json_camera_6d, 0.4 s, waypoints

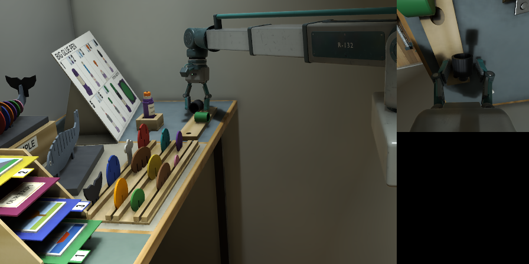R -4 -87 1868, 0 99 16, -92 -7 39, 56. Base. Camera 540, -7 -95 -32
{"arm": {"position": [-0.004, -0.087, 1.868], "rotation": [-0.398, 0.146, -0.905, -0.917, -0.066, 0.393], "gripper": 0.056}, "base": [0.000, 0.000, 0.000]}

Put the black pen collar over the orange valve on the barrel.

{"arm": {"position": [-0.004, -0.087, 1.868], "rotation": [-0.398, 0.147, -0.905, -0.917, -0.066, 0.393], "gripper": 0.016}, "base": [0.000, 0.000, 0.000]}
